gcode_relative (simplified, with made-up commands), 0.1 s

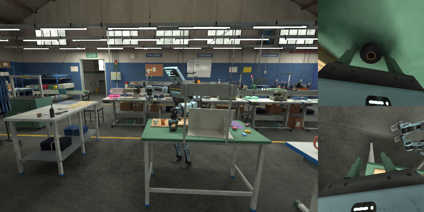R 454 -238 182, 0 0 -100, -97 26 0, 56. L 566 423 14, 0 0 -100, 100 4 0, 82. Base. Camera 1648 1668 627, -57 -80 -21, -81 58 1

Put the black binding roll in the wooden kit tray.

T2 G91 G1 X0.1 Y0.1 Z-0.8 A0.0 B0.0 C0.0 S53.4
